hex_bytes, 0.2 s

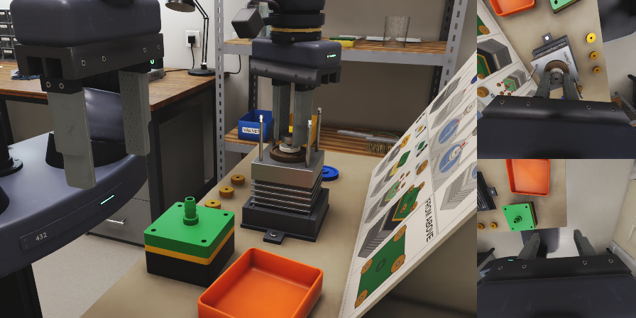R -105 125 324, 0 100 0, -36 0 -93, 65. L 70 174 533, 0 100 0, -65 0 76, 22. Camera 301, 0 37 93, 100 0 0

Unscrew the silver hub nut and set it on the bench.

8008008008008008006967FC7F77FE804804295FFB
